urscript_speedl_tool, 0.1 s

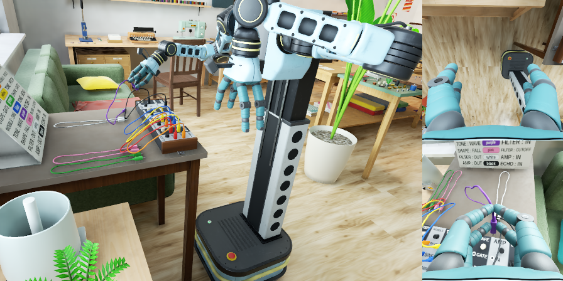R -311 357 1198, -59 62 -51, -59 10 80, 0, tips 18 -5 132, 19 8 132, -19 12 131, -19 -9 131. L 80 233 599, 0 100 0, -43 0 90, 112, tips 19 66 131, 19 -66 131, -19 -66 131, -19 66 131. Base. Camera 525, 4 46 89, 100 -8 0

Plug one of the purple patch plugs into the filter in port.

speedl(in_tool([-0.051, -0.173, -0.077, -0.17, 0.91, -0.11]), a=5) # right
rq_move(255) # right
set_thumb([0.000, 0.000, 0.000]) # right
set_index([0.000, 0.000, 0.000]) # right
set_middle([0.000, 0.000, 0.000]) # right
set_ring([0.000, 0.000, 0.000]) # right
speedl(in_tool([0.000, 0.000, 0.000, 0.00, 0.00, 0.00]), a=5) # left
rq_move(0) # left
set_thumb([0.000, 0.000, 0.000]) # left
set_index([0.000, 0.000, 0.000]) # left
set_middle([0.000, 0.000, 0.000]) # left
set_ring([0.000, 0.000, 0.000]) # left
set_base([0.000, 0.000, 0.00])
